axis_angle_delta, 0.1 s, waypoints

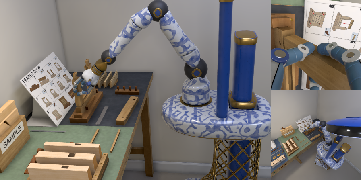R 654 67 169, 71 9 -70, 66 -42 62, 31, tips 0 -11 147, 8 6 147, -43 22 147. Base. Camera 40 1560 908, 19 -88 -43, -98 -17 -8

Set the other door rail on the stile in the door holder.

position: 0.0 0.0 -0.5; rotation: 0.02 -0.20 -0.98 0.3; gripper: 1.6; thumb: 0.0 0.3 -0.1; index: -0.6 0.3 -0.2; middle: 1.5 -0.7 -0.2
base: 0.0 0.0 0.0
